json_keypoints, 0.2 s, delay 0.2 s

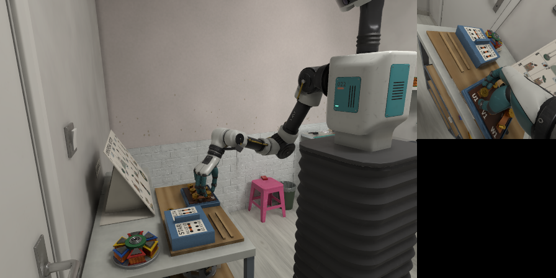R 421 -302 64, 0 -1 -100, 94 34 0, 34, tips 15 22 124, 24 71 125, 7 71 126, -10 40 66, -21 39 59. Base. Camera 832 555 493, -43 -88 -23, -90 44 -3
{"arm": {"points": [421.0, -301.3, 183.7, 396.1, -311.3, 63.6, 446.8, -292.7, 63.7], "thumb": [15.1, 22.1, 124.0], "index": [23.8, 71.1, 125.4], "middle": [6.5, 71.1, 125.5], "ring": [-9.6, 40.1, 65.6], "little": [-21.5, 39.2, 59.5]}, "base": [0.0, 0.0, 0.000]}

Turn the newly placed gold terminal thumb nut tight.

{"arm": {"points": [422.1, -304.4, 182.7, 415.2, -326.9, 62.6, 429.8, -281.0, 62.9], "thumb": [15.1, 24.6, 124.0], "index": [23.8, 67.7, 125.3], "middle": [6.5, 66.7, 125.6], "ring": [-9.7, 40.4, 64.9], "little": [-21.7, 39.3, 59.1]}, "base": [-0.1, 0.2, 0.000]}
